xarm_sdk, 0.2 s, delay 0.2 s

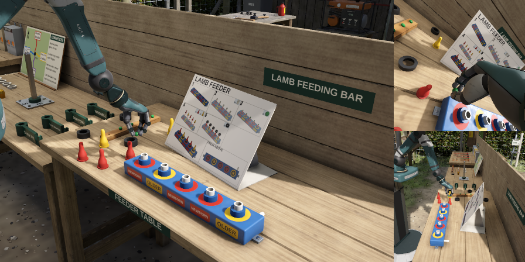R 554 39 128, 0 0 -100, 100 4 0, 8, tips 15 33 124, 24 56 126, 7 57 125. Base. Camera 168 -1169 698, 42 81 -41, 89 -45 1
arm.set_servo_cartesian([553.9, 39.3, 127.8, -179.9, -0.2, 92.5])
arm.set_gripper_position(74)
arm.move_thumb(14.9, 33.4, 124.1)
arm.move_index(23.9, 56.4, 125.7)
arm.move_middle(6.8, 57.2, 124.8)
base.move(0.0, 0.0, 0.0)

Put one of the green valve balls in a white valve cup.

arm.set_servo_cartesian([547.2, -41.0, 120.7, -179.8, -0.1, 83.6])
arm.set_gripper_position(39)
arm.move_thumb(15.3, 36.0, 123.6)
arm.move_index(23.4, 54.5, 124.3)
arm.move_middle(6.8, 56.5, 124.5)
base.move(-0.1, 0.0, 0.0)
